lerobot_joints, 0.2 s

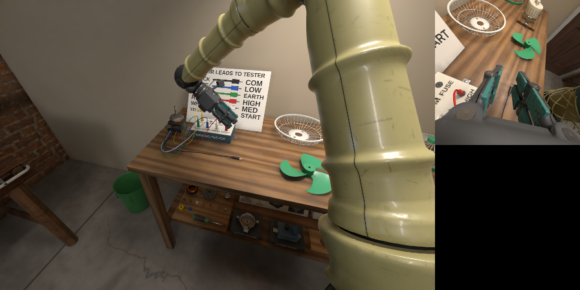R joints 141 12 19 94 131 97 147, 697 -310 157, -43 -60 -67, -86 50 10, 30. Torso joints 447. Head -21 37. Camera 131 -32 510, 74 -29 -61, -37 -93 0
{"j1.pos": 141.1, "j2.pos": 12.2, "j3.pos": 18.6, "j4.pos": 93.8, "j5.pos": 131.4, "j6.pos": 96.5, "j7.pos": 147.3, "grip.pos": 27, "t1.pos": 447.4, "pan.pos": -21.5, "tilt.pos": 37.3}

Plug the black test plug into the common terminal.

{"j1.pos": 140.7, "j2.pos": 6.0, "j3.pos": 13.6, "j4.pos": 96.6, "j5.pos": 133.9, "j6.pos": 98.1, "j7.pos": 150.2, "grip.pos": 27, "t1.pos": 446.6, "pan.pos": -21.4, "tilt.pos": 37.3}
